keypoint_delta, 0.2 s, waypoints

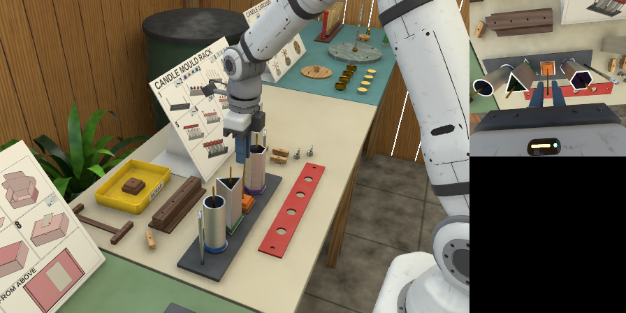R 23 524 802, 1 100 -1, 42 0 91, 16. Base. Camera 686, 0 55 84, 100 -1 0

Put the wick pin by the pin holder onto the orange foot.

R500500500498500496502500504 B500500500
